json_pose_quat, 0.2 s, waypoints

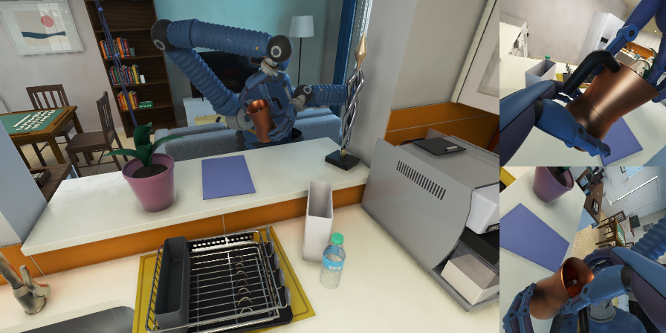R 323 -389 415, -6 27 -96, -78 -61 -12, 91, tips 15 -3 146, 23 103 143, 5 102 143, -11 97 139. L 323 -354 318, -50 -72 -48, -85 51 12, 104, tips 16 14 143, 23 -104 142, 6 -107 143, -11 -106 138. Camera 1039 -1094 755, -64 56 -52, 68 73 -4
{"right": {"position": [0.323, -0.389, 0.415], "rotation": [0.108, -0.893, 0.429, 0.085], "gripper": 0.091, "thumb": [0.015, -0.003, 0.146], "index": [0.023, 0.103, 0.143], "middle": [0.005, 0.102, 0.143], "ring": [-0.011, 0.097, 0.139]}, "left": {"position": [0.323, -0.354, 0.318], "rotation": [0.467, 0.450, -0.733, 0.205], "gripper": 0.104, "thumb": [0.016, 0.014, 0.143], "index": [0.023, -0.104, 0.142], "middle": [0.006, -0.107, 0.143], "ring": [-0.011, -0.106, 0.138]}}

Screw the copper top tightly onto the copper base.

{"right": {"position": [0.323, -0.389, 0.417], "rotation": [0.109, -0.893, 0.429, 0.086], "gripper": 0.076, "thumb": [0.016, 0.038, 0.147], "index": [0.020, 0.070, 0.142], "middle": [0.007, 0.085, 0.142], "ring": [-0.010, 0.093, 0.139]}, "left": {"gripper": 0.116, "thumb": [0.015, 0.025, 0.140], "index": [0.023, -0.112, 0.142], "middle": [0.006, -0.112, 0.142], "ring": [-0.010, -0.112, 0.138]}}
